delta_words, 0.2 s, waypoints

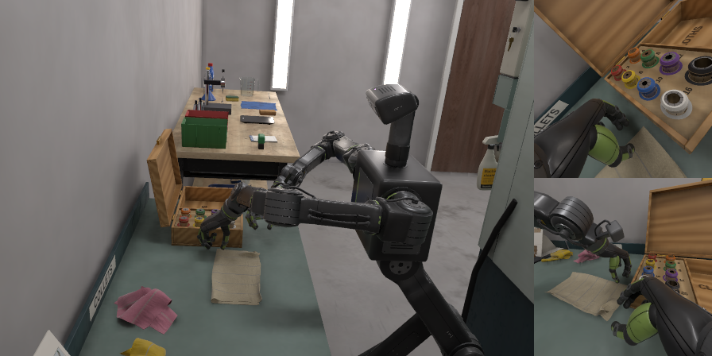R 31 712 1458, 4 74 -67, -99 -7 -13, 31, tips 15 24 124, 23 69 125, 6 70 125, -10 41 66, -22 39 60. L -116 753 1381, 7 100 5, 97 -6 -25, 31, tips 15 -24 124, 24 -69 126, 7 -70 125, -10 -40 66, -21 -40 60. Base. Camera 792, 2 35 94, 100 -7 0

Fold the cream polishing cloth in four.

R right 0 close 1t500500500i501501500m500501500r500500499l500500500 L right 6 down 6 away 8 ccw 6 close 7t501495499i500503499m500503500r500500500l500500500 B500500500
